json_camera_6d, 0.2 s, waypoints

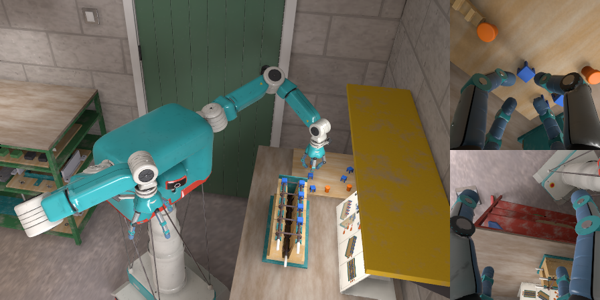R -218 212 1204, -1 78 63, 68 -45 57, 126, tips 0 -73 123, 72 0 123, 0 72 123, -72 0 123. L 395 74 1849, -2 78 63, 99 11 -10, 34, tips 0 24 123, 24 0 123, 0 -24 123, -24 0 123. Base. Camera 1287, 1 -78 -62
{"right": {"position": [-0.218, 0.212, 1.204], "rotation": [-0.729, -0.438, 0.527, 0.685, -0.454, 0.570], "gripper": 0.126, "thumb": [0.000, -0.073, 0.123], "index": [0.072, 0.000, 0.123], "middle": [0.000, 0.072, 0.123], "ring": [-0.072, 0.000, 0.123]}, "left": {"position": [0.395, 0.074, 1.849], "rotation": [0.148, -0.617, 0.773, 0.989, 0.108, -0.103], "gripper": 0.034, "thumb": [0.000, 0.024, 0.123], "index": [0.024, 0.000, 0.123], "middle": [0.000, -0.024, 0.123], "ring": [-0.024, 0.000, 0.123]}, "base": [0.000, 0.000, 0.000]}

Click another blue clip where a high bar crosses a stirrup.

{"right": {"position": [-0.218, 0.212, 1.204], "rotation": [-0.728, -0.435, 0.529, 0.685, -0.447, 0.575], "gripper": 0.126, "thumb": [0.000, -0.073, 0.123], "index": [0.072, 0.000, 0.123], "middle": [0.000, 0.072, 0.123], "ring": [-0.072, 0.000, 0.123]}, "left": {"position": [0.396, 0.098, 1.866], "rotation": [0.146, -0.617, 0.773, 0.989, 0.105, -0.103], "gripper": 0.035, "thumb": [0.000, 0.024, 0.123], "index": [0.024, 0.000, 0.123], "middle": [0.000, -0.024, 0.123], "ring": [-0.024, 0.000, 0.123]}, "base": [0.000, 0.000, -0.001]}
